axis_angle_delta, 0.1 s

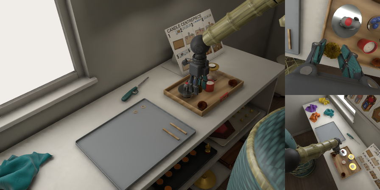R 658 -372 116, 0 1 -100, 3 -100 -1, 47. Base. Camera 4 439 876, 64 -46 -61, -63 -77 -8

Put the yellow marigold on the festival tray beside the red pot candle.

position: -1.2 -5.3 -0.5; rotation: -0.93 0.33 -0.14 0.5; gripper: 4.1
base: 0.0 0.0 0.0
